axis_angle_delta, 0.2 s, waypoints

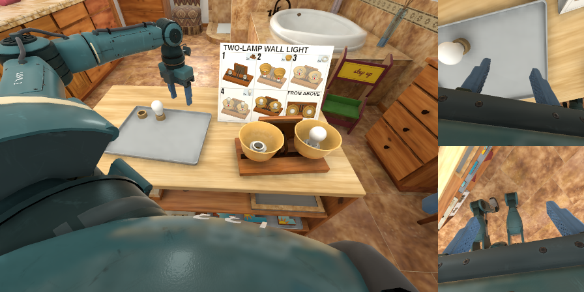R 340 -181 284, 0 0 -100, 0 -100 0, 110. L 446 495 141, 1 0 -100, 6 -100 0, 65. Base. Head 38 49. Camera 91 48 509, 52 40 -75, 61 -79 0

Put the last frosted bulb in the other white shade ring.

right position: 0.0 0.0 0.0
left position: -1.6 5.7 -0.7; rotation: 0.00 0.00 1.00 16.0
base: 0.0 0.0 0.0
